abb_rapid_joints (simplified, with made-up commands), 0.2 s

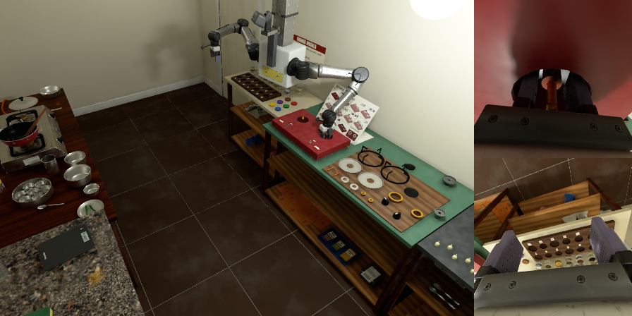R joints 68 124 -63 132 105 -89 28, 199 -530 1138, 0 0 -100, -29 -96 0, 94. L joints 83 126 -135 129 56 -50 -98, 69 521 833, -1 0 -100, -93 36 1, 36. Torso joints 370. Base. Camera 1768 1506 2165, -51 -58 -63, -75 67 -1
T_ROB_R: MoveAbsJ [68.5,123.7,-62.6,131.8,104.9,-88.8,27.7], v10, fine, tool0;
T_ROB_R: g_MoveTo 94.0;
T_ROB_L: MoveAbsJ [83.1,126.5,-135.1,128.6,55.9,-50.1,-97.7], v10, fine, tool0;
T_ROB_L: g_MoveTo 36.4;
Set_torso [369.7];
Set_base [0.0,0.0,0.0];

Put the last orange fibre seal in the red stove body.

T_ROB_R: MoveAbsJ [68.5,123.7,-62.8,131.9,104.8,-88.7,27.7], v10, fine, tool0;
T_ROB_L: MoveAbsJ [80.2,128.2,-130.3,131.0,58.5,-51.7,-99.0], v150, fine, tool0;
Set_torso [370.8];
Set_base [0.0,0.1,0.0];
